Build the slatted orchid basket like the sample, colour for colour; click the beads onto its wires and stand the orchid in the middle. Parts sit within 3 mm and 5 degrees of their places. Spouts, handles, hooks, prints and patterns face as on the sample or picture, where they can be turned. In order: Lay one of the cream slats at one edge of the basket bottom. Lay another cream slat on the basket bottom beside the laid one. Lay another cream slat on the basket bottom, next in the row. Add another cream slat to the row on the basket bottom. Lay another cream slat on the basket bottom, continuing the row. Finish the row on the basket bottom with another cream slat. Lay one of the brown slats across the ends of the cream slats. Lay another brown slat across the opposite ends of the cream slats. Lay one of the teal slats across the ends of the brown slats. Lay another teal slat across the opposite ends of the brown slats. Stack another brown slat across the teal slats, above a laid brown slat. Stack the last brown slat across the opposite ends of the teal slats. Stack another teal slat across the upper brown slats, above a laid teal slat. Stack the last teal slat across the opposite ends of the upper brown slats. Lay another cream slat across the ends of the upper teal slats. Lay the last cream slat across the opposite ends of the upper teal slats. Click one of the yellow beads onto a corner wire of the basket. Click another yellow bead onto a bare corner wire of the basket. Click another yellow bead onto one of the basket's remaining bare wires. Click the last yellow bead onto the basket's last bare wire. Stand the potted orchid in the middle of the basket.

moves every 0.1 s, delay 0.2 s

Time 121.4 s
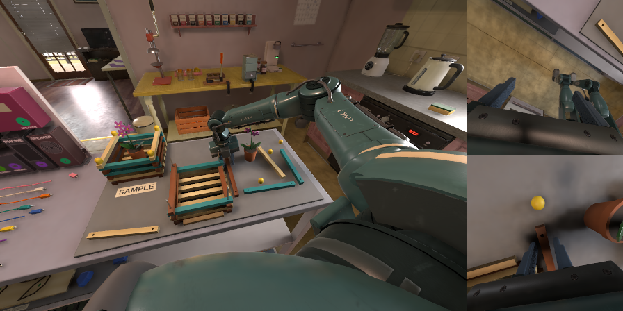C543 R498624369514599503597486521031e554539342 L390583242500600500586500551110e382540168 E469543

hold
hold
hold
R500492500
R500483500
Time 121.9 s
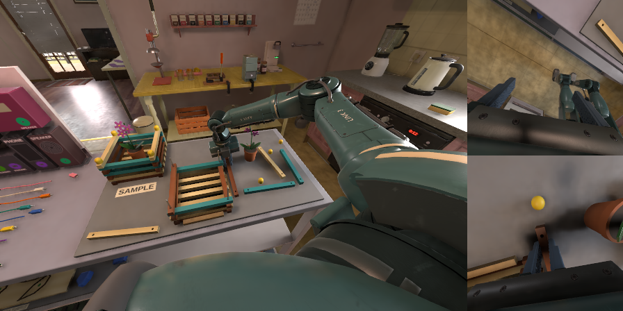C543 R498624369514599503597486521015e554539342 L390583242500600500586500551110e382540168 E469543

R500470500
R500461500
R499454499
R499452497
R495454488499500503500e508478496
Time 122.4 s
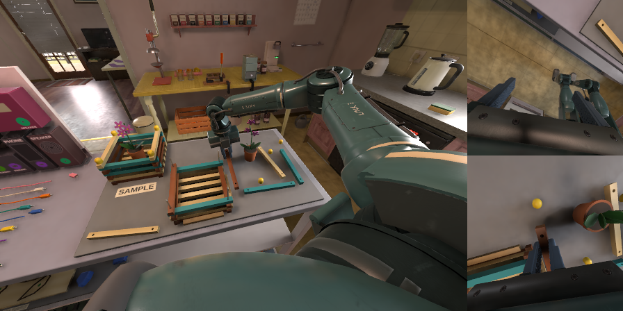C543 R498610369513599503597486521015e557533341 L390583242500600500586500551110e382540168 E469543

R490460478498500505500
R487470470498500507500
R485482467498499508500
R489498477498499505500
R495509489498500503500
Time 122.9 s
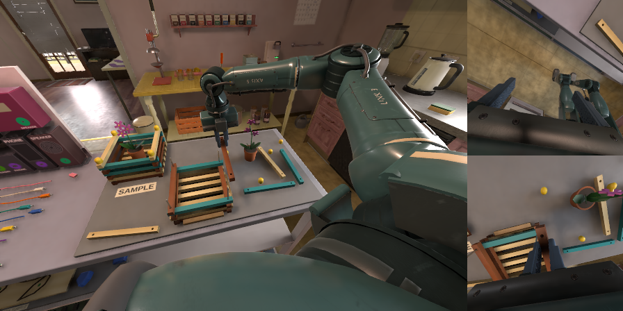C543 R493589359505600501598495522015e562523339 L390582242500600500586500551110e382540168 E469543

R498510496499500501500
hold
hold
hold
R501500501497500499500
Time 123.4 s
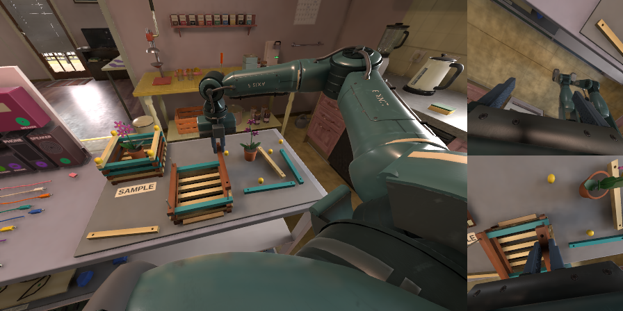C543 R491591354501600499597499522015e563524339 L390582242500600500586500551110e382540168 E469543

R501499500494500499500
hold
R500499500
hold
hold
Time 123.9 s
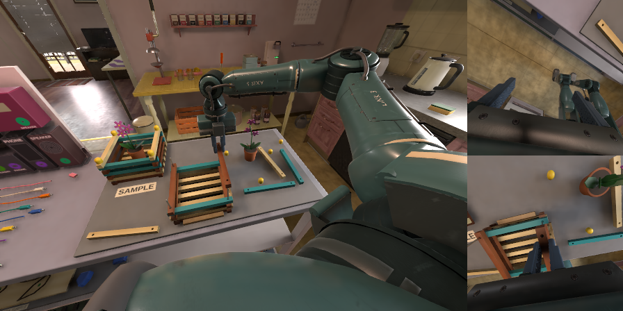C543 R491591354502600494598499522015e562525339 L390582242500600500586500551110e382540168 E469543

R500504500
R499507500
R500508500
R500507500
R500505500
hold
